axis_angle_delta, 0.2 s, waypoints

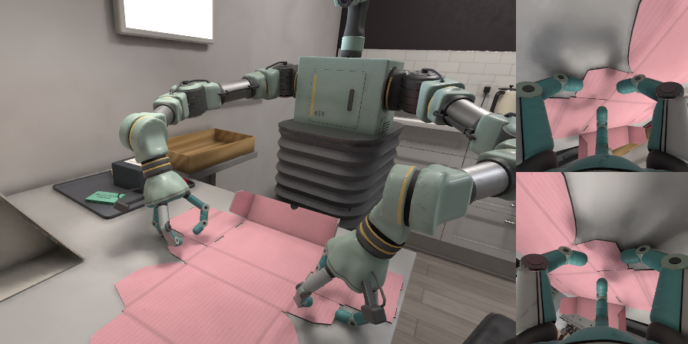R 620 -73 18, -4 44 -90, -82 -53 -22, 50, tips 0 -31 133, 32 19 134, -26 15 133. L 588 230 17, 4 -42 -91, 91 -36 21, 50, tips 0 31 133, 32 -19 134, -27 -15 133. Base. Camera 978 379 381, -76 -56 -34, -61 79 5

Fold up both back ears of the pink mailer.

right position: -0.1 0.5 1.2; rotation: 0.98 0.19 0.02 3.6; gripper: 3.5; thumb: 0.0 0.1 0.0; index: -1.0 -0.6 -0.3; middle: 0.0 0.0 0.0
left position: 0.1 -0.5 1.1; rotation: -1.00 -0.08 0.00 5.1; gripper: 3.5; thumb: 0.0 0.0 0.0; index: -1.0 0.5 -0.2; middle: 0.0 0.0 0.0
base: 0.0 0.0 0.0
